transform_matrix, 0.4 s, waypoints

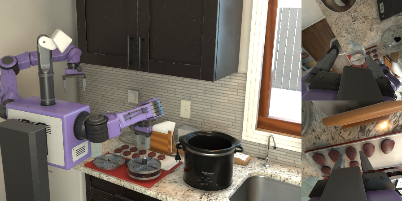R 591 -179 970, 0 0 -100, -14 -99 0, 48. L 480 202 1276, 0 0 -100, 77 -64 0, 94. Base. Camera -1099 -1089 1780, 86 44 -27, 46 -89 1
right matrix: 0.990 -0.141 0.002 0.591 -0.141 -0.990 0.003 -0.179 0.001 -0.003 -1.000 0.970; gripper: 0.048
left matrix: 0.643 0.766 -0.002 0.480 0.766 -0.643 0.002 0.202 0.001 -0.003 -1.000 1.276; gripper: 0.094
base: 0.000 0.000 0.000

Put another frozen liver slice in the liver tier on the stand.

right matrix: 0.997 -0.071 0.004 0.592 -0.071 -0.997 -0.003 -0.178 0.004 0.002 -1.000 0.942
left matrix: 0.643 0.766 -0.002 0.481 0.766 -0.643 0.002 0.202 0.001 -0.003 -1.000 1.276
